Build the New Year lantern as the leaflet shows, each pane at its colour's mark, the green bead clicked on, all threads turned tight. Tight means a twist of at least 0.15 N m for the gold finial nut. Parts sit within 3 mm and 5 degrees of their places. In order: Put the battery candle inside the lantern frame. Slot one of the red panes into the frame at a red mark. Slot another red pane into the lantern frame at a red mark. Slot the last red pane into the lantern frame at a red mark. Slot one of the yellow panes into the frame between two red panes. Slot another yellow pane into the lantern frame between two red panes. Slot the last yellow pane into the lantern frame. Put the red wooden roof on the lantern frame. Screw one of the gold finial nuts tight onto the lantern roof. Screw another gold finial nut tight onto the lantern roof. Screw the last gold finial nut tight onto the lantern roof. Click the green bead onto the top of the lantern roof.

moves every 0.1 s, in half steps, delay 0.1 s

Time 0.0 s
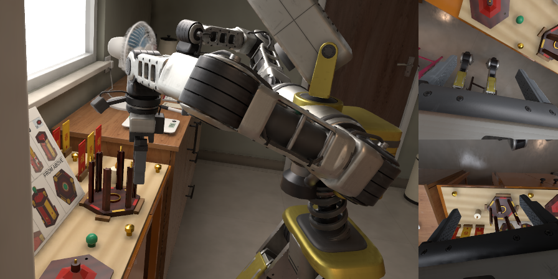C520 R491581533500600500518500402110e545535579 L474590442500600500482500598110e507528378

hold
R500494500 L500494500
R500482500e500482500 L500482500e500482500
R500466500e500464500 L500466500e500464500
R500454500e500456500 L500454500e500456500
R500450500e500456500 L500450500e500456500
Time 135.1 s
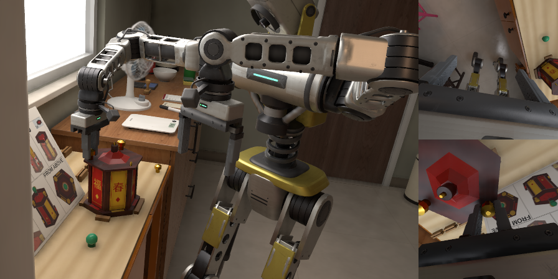C520 R430616508500600500446500416023e443546578 L507575426500600500425500567110e576515405

R500500500500612500500
R499500498500612500500
R499500498500612500500
R499500498500612500500
R499500498500614500500
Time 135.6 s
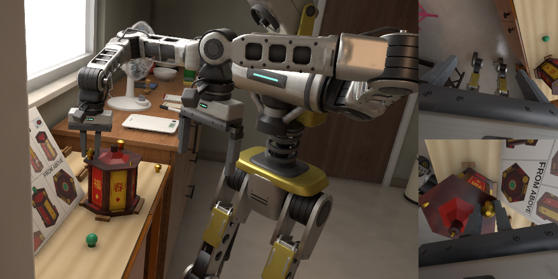C520 R431616508500600500400500507023e443546578 L507575426500600500425500567110e576515405

R499500498500614500500
R498500501500612500500e498494501
R498500501500612500500
R498500501500612500500
R499500498500612500500
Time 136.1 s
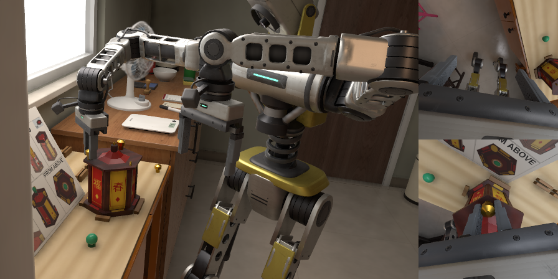C520 R431616508500600500458500591023e443546578 L507575426500600500425500567110e576515405

R499500498501614502500
R498500501501614502500
R498500501500612500500
R498500501500612500500
R498500501500612500500e497492499
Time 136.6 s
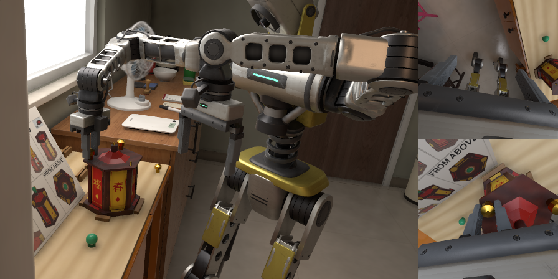C520 R431616508500600500560500580023e443547578 L507575426500600500425500567110e576515405

R498500501500612500500
R498500501500614500500
R498500501500588500500
R498500501500542500500
hold
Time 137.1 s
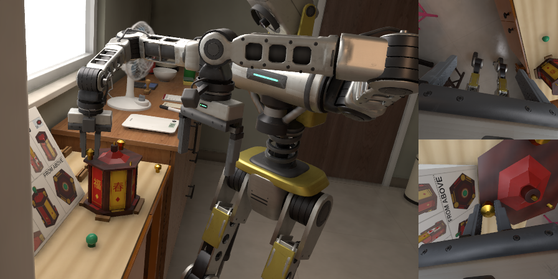C520 R430616508500600500599500511023e443546578 L507575426500600500425500567110e576515405

hold
R500500500500500500510
hold
hold
hold
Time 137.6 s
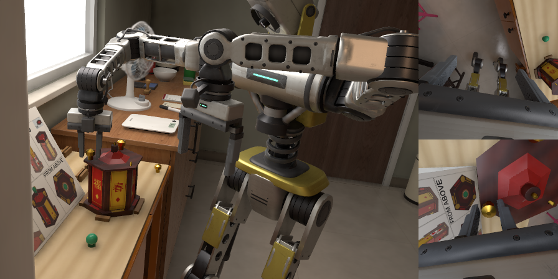C520 R430616508500600500600500510033e443546578 L507575426500600500425500567110e576515405

R500500500500492500500
R501500502500452500500
R501500502500410500500
R500500500500392500500
R500500500500388500500
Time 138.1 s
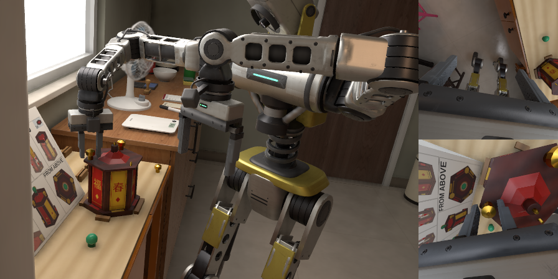C520 R430616508500600500579500562033e443546578 L507575426500600500425500567110e576515405

R500502500500386500500
R500502500500388500500
R500500500498388501500e498496496
R500498500498388501500
R500498500500388500500
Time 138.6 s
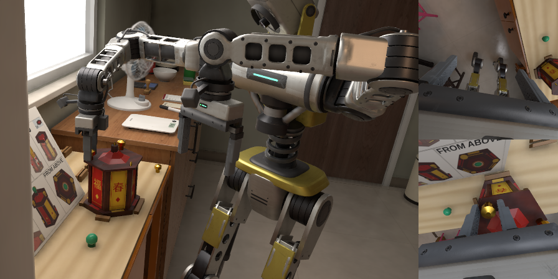C520 R430616508500600500483500599033e443546578 L507575426500600500425500567110e576515405

R500500500500388500500
R500500500500386500500
R500502500500386500500
R500500500500388500500e498494501
R500500500500388500500
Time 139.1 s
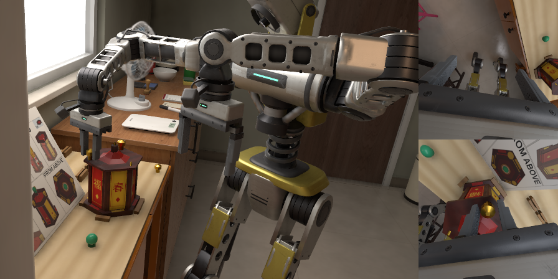C520 R430616508500600500405500532033e443546577 L507575426500600500425500567110e576515405

R500500500500388500500
R500500500499388498500
R500500500499388498500
R500500500500388500500
R500500500500388500500e497494499
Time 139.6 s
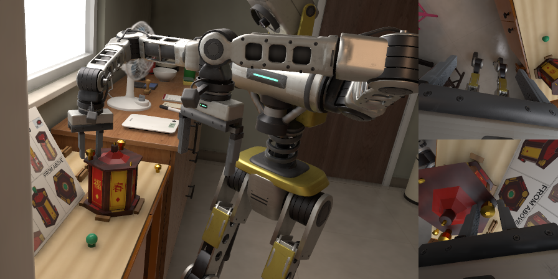C520 R430616508500600500426500433033e443546577 L507575426500600500425500567110e576515405

R500500500500388500500
R500500500498388501500
R500500500500394500467
R500500500500434500500
hold
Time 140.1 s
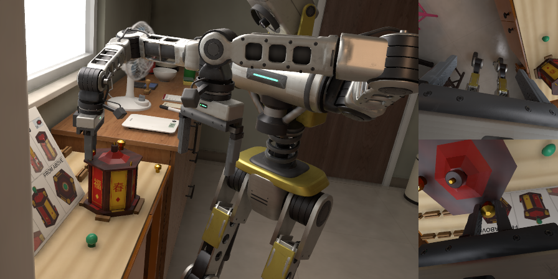C520 R431616508500600500509500400023e443546578 L507575426500600500425500567110e576515405

hold
R500500500500508500500
R500500500500548500500
R500500500500590500500
R500500500500608500500
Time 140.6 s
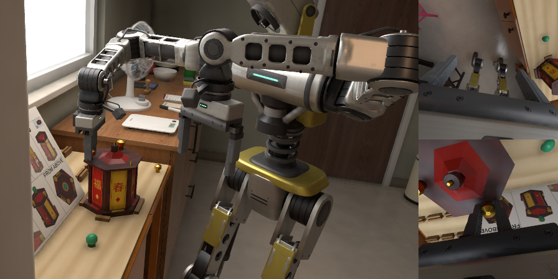C520 R431616508500600500475500403023e443546578 L507575426500600500425500567110e576515405

R500500500500612500500e497494499
R500500500500612500500
R499500498500612500500
R499500498500612500500
R499500498500612500500
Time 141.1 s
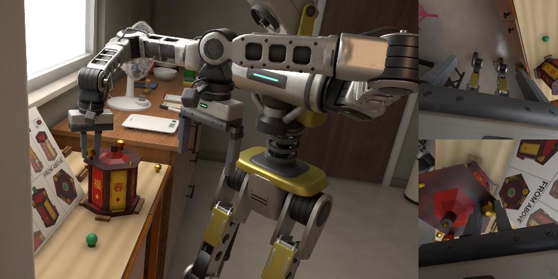C520 R431616508500600500403500475023e443546577 L507575426500600500425500567110e576515405

R499500498500614500500
R500500500500614500500
R500500500500612500500
R498500501500612500500e499494503
R497500499500612500500
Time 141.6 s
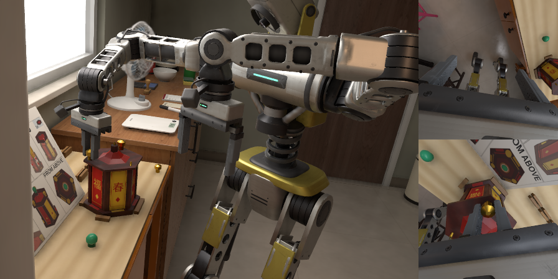C520 R431616508500600500432500573023e443546578 L507575426500600500425500567110e576515405

R497500499500612500500
R500500500501614502500
R500500500501614502500
R498500501500612500500
R498500501500612500500
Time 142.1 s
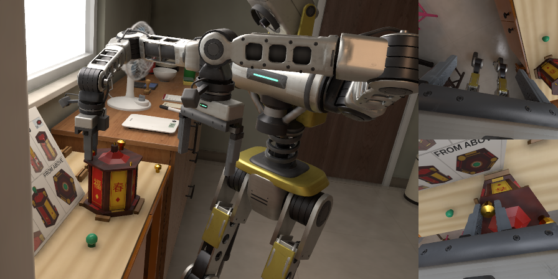C520 R431616508500600500531500595023e443547578 L507575426500600500425500567110e576515405

R498500501500612500500e498498496
R498500501500612500500
R498502501500614500500
R500502500500608500500
R499500498500568500500
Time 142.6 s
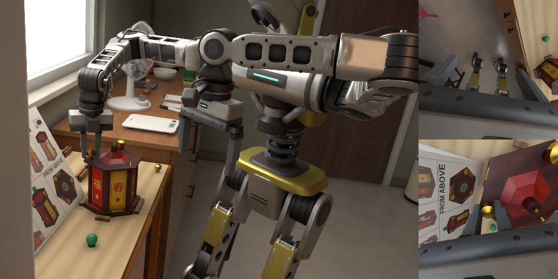C520 R431616508500600500598500521024e443547578 L507575426500600500425500567110e576515405

R497500499502526499500
hold
hold
R498500501500500500515
hold
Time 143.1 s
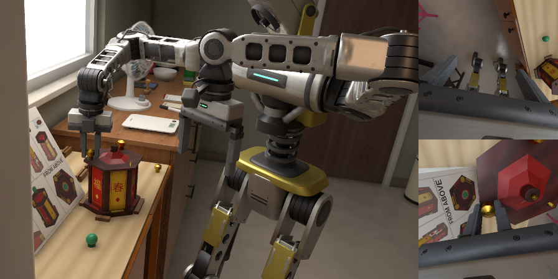C520 R431616508500600500599500510032e443547578 L507575426500600500425500567110e576515405

hold
hold
R502496499
R502468499
R500438500
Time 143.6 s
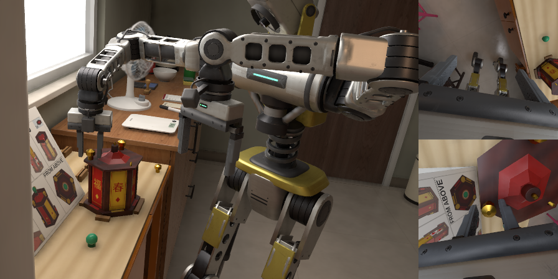C520 R430613508500600500599500510038e443546578 L507575426500600500425500567110e576515405

R500424500
R500424500
R500424500e501480502 Le498500501
R500430500
R500456500
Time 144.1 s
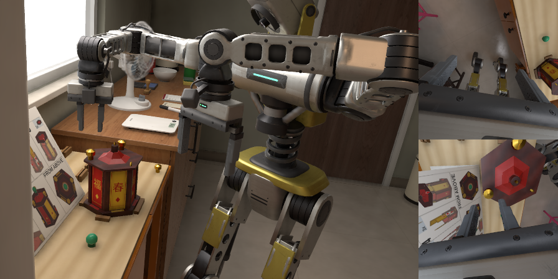C520 R430592508500600500599500510038e443542579 L507575426500600500425500567110e576515405

hold
hold
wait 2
B500500499
B499500493
B498500481
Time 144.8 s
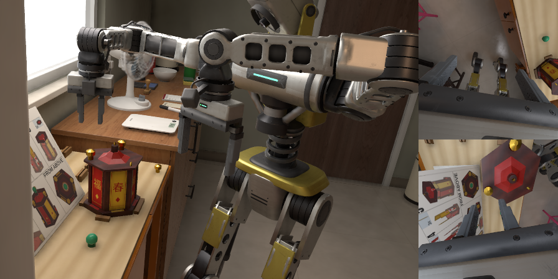C520 R430591508500600500599500510038e444542580 L507575426500600500426500567110e575515405

B497500467
R499500503 L499500503 B495500455
B494500445
L499500503 B493501436
R501500502 B493501430
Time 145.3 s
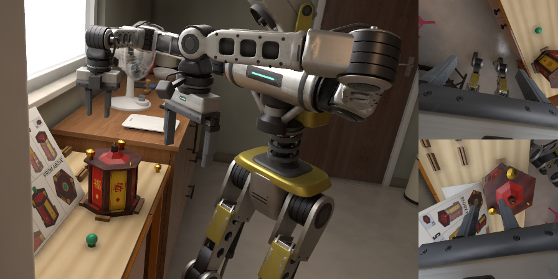C520 R432591531500600500600500494038e459542602 L495575438500600500437500578110e556515406

B493500427
R501500502500502500500 B493500427
B492501429
B493501434
B494500441
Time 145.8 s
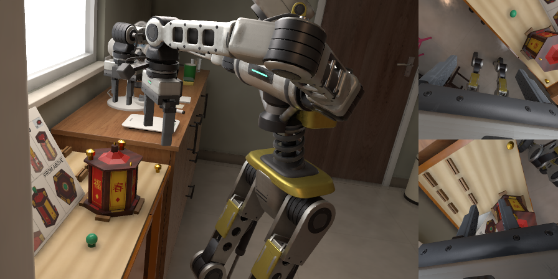C520 R444591569500600500594500466038e489542629 L478575462500600500461500592110e529515414

R499500498 B495500451
B496500462
B497500474
R498500496 L501500497 B499500488
R497500497500498500500
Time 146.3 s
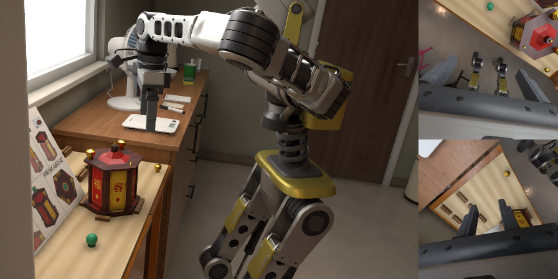C520 R455591587500600500588500452038e505542639 L472575476500600500476500597110e517515420

L498500496
hold
hold
hold
hold
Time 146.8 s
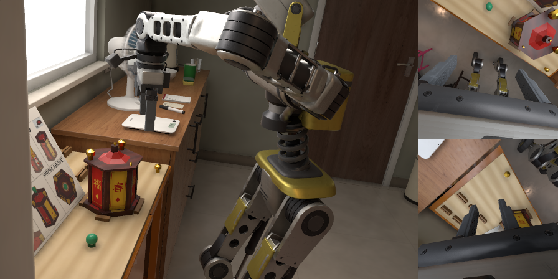C520 R454591587500600500588500453038e505542638 L472575476500600500476500597110e518515420

L514500462
L530500425
L534500410
L531500418
L521500450
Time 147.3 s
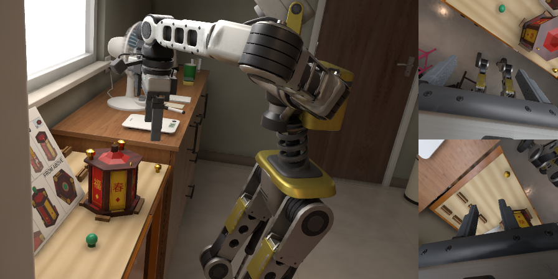C520 R454591587500600500588500453038e505542638 L479575458500600500476500597110e530519408

L507500484
hold
hold
R512542493500466500500
R525586487500432500500
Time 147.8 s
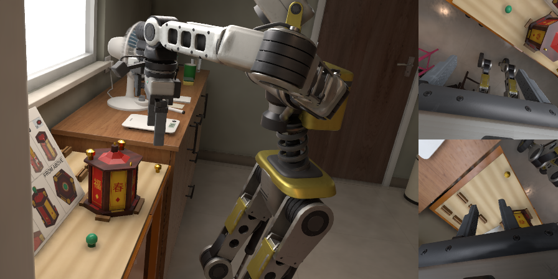C520 R455594586500600500593500462038e505542638 L479575456500600500476500597110e532519406

R534600484500420500500 L500500500
R542594481500420500500
R547592476498420501500
R547592476498420501500
R545592477500420500500
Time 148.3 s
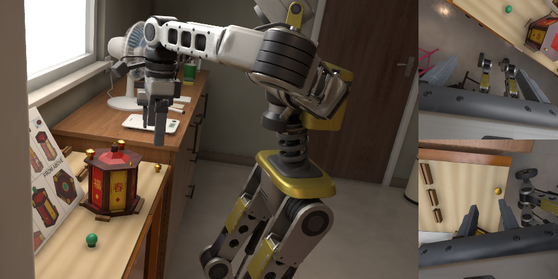C520 R467621581500600500593500537038e505548639 L480575456500600500476500597110e532519406

R539590480500424500500
R525580487498448501500e481518486
R511566495500474500500e481512486 Le503494501
R502536499500490500500
R500512500
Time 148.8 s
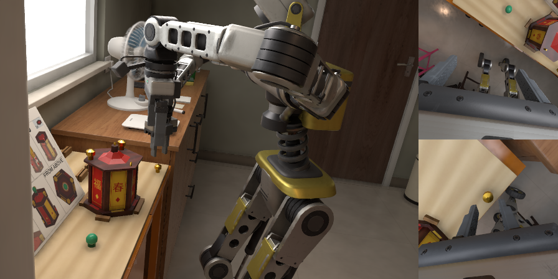C520 R472640578500600500569500572038e501553635 L479575456500600500476500597110e532518406

hold
hold
R500516500
R500536500
R500548500
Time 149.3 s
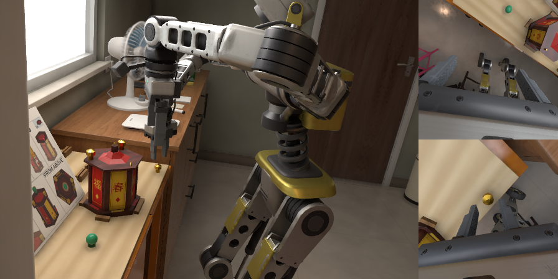C520 R472644578500600500570500572038e500554634 L480575456500600500476500597110e532518407

R500548500
R500538500
R500524500
R500512500
hold
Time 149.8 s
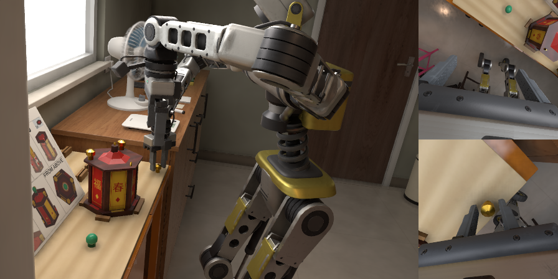C520 R472653578500600500570500572038e497558632 L479575456500600500476500597110e532518407

hold
R502500499500498500462
hold
R500500500
hold
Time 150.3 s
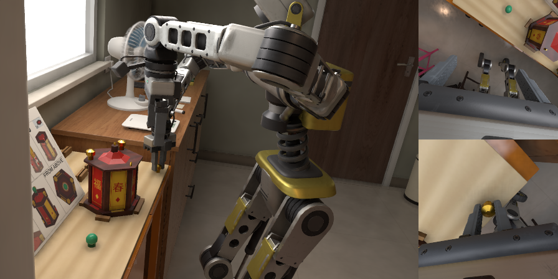C520 R472653578500600500569500572023e497558632 L480575456500600500476500597110e532518407

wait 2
R498472494500474500500
R497446488500446500500
R497442477500424500500
R495450467500410500500e484480492
R492454460500404500500e473480483
